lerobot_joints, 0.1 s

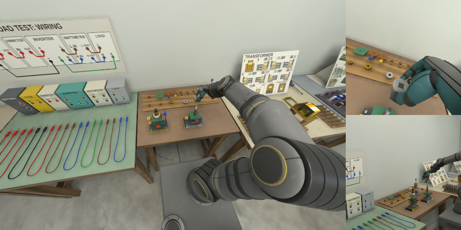R joints -22 -16 -41 125 21 32 -10, 441 -62 176, 12 38 -92, 96 -29 0, 15, tips 13 20 104, 13 58 106, 5 38 53. Torso joints 476. Base. Head -10 52. Camera 13 145 613, 61 -11 -79, -17 -99 0
{"j1.pos": -22.4, "j2.pos": -16.3, "j3.pos": -41.1, "j4.pos": 124.5, "j5.pos": 20.8, "j6.pos": 32.1, "j7.pos": -10.5, "grip.pos": 19, "thumb_x.pos": 12.7, "thumb_y.pos": 19.9, "thumb_z.pos": 104.3, "index_x.pos": 12.9, "index_y.pos": 58.3, "index_z.pos": 105.5, "middle_x.pos": 5.4, "middle_y.pos": 37.5, "middle_z.pos": 53.5, "t1.pos": 475.7, "forward.pos": 0.0, "left.pos": 0.0, "turn_left.pos": 0.0, "pan.pos": -9.9, "tilt.pos": 52.1}

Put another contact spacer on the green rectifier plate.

{"j1.pos": -16.4, "j2.pos": -24.7, "j3.pos": -34.5, "j4.pos": 130.2, "j5.pos": 12.3, "j6.pos": 33.4, "j7.pos": -3.8, "grip.pos": 1, "thumb_x.pos": 13.7, "thumb_y.pos": 30.1, "thumb_z.pos": 102.3, "index_x.pos": 13.9, "index_y.pos": 47.3, "index_z.pos": 102.5, "middle_x.pos": 5.4, "middle_y.pos": 38.0, "middle_z.pos": 52.9, "t1.pos": 475.7, "forward.pos": -0.2, "left.pos": 0.0, "turn_left.pos": 0.0, "pan.pos": -9.9, "tilt.pos": 52.1}
